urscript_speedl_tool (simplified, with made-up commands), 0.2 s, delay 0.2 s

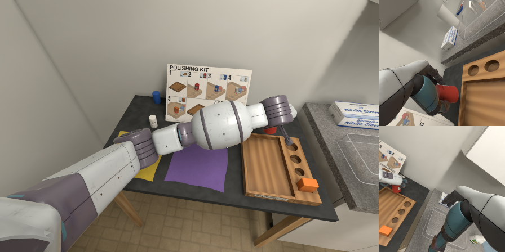R 614 293 277, 1 100 0, 24 0 97, 119, tips 21 -14 152, 30 130 154, 6 130 155. L 359 535 522, -5 90 44, -86 18 -47, 44, tips 21 -26 153, 30 -90 154, 6 -90 154. Base. Head 14 47. Camera 685, 0 73 68, 100 0 0

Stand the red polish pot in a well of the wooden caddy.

right: speedl(in_tool([0.000, 0.000, 0.000, 0.00, 0.00, 0.00]), a=5)
right: rq_move(0)
right: set_thumb([0.000, 0.000, 0.000])
right: set_index([0.000, 0.000, 0.000])
right: set_middle([0.000, 0.000, 0.000])
left: speedl(in_tool([0.150, -0.170, -0.040, -0.10, -0.31, 0.50]), a=5)
left: rq_move(192)
left: set_thumb([0.000, 0.000, 0.000])
left: set_index([0.000, 0.000, 0.000])
left: set_middle([0.000, 0.000, 0.000])
set_base([0.000, 0.000, 0.00])
set_head([0.00, 0.00])
